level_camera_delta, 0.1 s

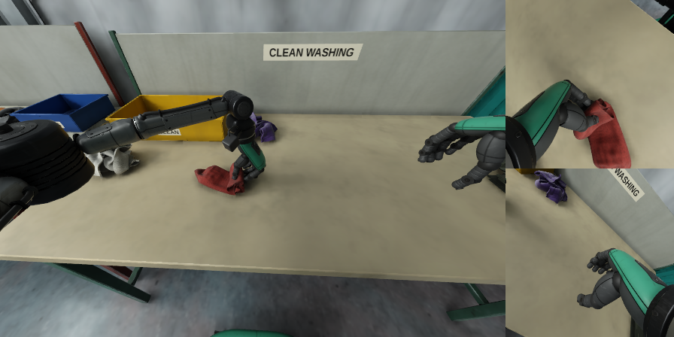R 376 233 245, -1 100 0, -5 0 100, 59, tips 15 10 124, 21 84 126, 4 84 126, -12 85 122, -28 87 109. L -40 372 355, -48 88 5, -87 -48 10, 7, tips 15 -30 126, 22 -53 126, 4 -52 126, -13 -48 122, -28 -49 110. Base. Head 3 32. Camera 1234, -1 68 73, 100 1 0

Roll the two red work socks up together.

R500500500500500500499t500500500i500500500m500500500r500500500 L499495500498502487493t501482495i499511496m501504497r500502499l500499500 B500500500
